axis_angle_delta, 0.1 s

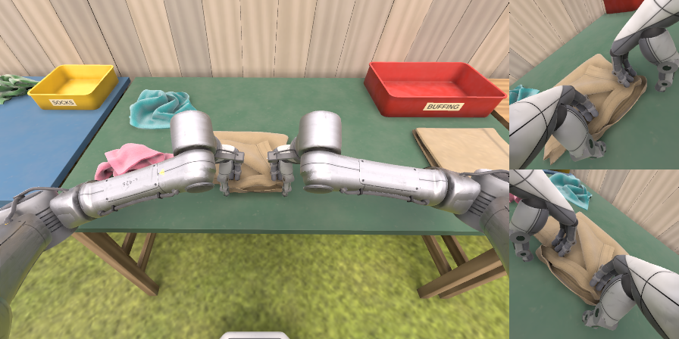R 529 -70 35, -21 6 -98, 96 21 -19, 48, tips 13 19 134, 25 83 136, 7 83 135, -11 84 131. L 530 64 34, -21 -5 -98, -96 22 19, 48, tips 13 -18 134, 25 -83 135, 7 -83 135, -12 -83 132. Base. Head 0 49. Camera 133 0 544, 66 0 -75, 0 -100 0

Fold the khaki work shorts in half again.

right position: -1.5 0.0 -0.2; rotation: -0.35 0.94 0.06 0.5; gripper: 4.7; thumb: 0.0 -0.1 -0.1; index: 0.0 -0.1 0.0; middle: 0.0 0.0 0.0; ring: 0.0 0.0 0.0
left position: -1.4 0.0 -0.1; rotation: -0.33 0.91 0.25 0.7; thumb: 0.0 0.0 0.0; index: 0.0 0.0 0.0; middle: 0.0 -0.1 0.0; ring: 0.0 0.0 0.0
base: 0.0 0.0 0.0
head: 0.1 0.0
